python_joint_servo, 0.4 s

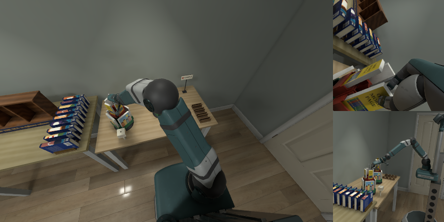R joints -37 36 94 -7 -23, 615 422 297, 42 3 -91, 54 79 28, 0, tips 15 37 124, 16 59 125, 7 45 63. Torso joints 646. Base. Head -9 50. Camera 16 161 874, 63 -10 -77, -16 -99 0
arm.servo_j([-0.649, 0.633, 1.647, -0.119, -0.393])
arm.gripper.move(0.000)
arm.move_thumb(0.015, 0.037, 0.124)
arm.move_index(0.016, 0.059, 0.125)
arm.move_middle(0.007, 0.045, 0.063)
torso.move(0.646)
base.move(0.000, 0.000, 0.000)
head.move(-0.158, 0.878)

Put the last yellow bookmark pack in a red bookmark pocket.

arm.servo_j([-0.648, 0.627, 1.657, -0.123, -0.394])
arm.gripper.move(0.008)
arm.move_thumb(0.015, 0.030, 0.124)
arm.move_index(0.015, 0.065, 0.125)
head.move(-0.156, 0.878)
